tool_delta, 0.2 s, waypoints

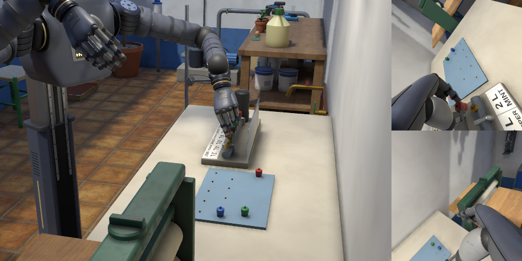R -179 247 1138, 71 67 23, 21 11 -97, 96, tips 15 -12 123, 21 106 124, 4 106 125, -13 107 122, -28 104 102. L 109 581 1486, 28 96 -4, 9 1 100, 6, tips 15 -32 124, 16 -61 126, 7 -45 63, -10 -43 55, -22 -42 51. Base. Camera 696, 0 36 93, 100 -1 0

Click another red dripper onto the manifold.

R500500500 L504501514501500500494t505467485i505532484m500500500r500500500l500500500 B500500500
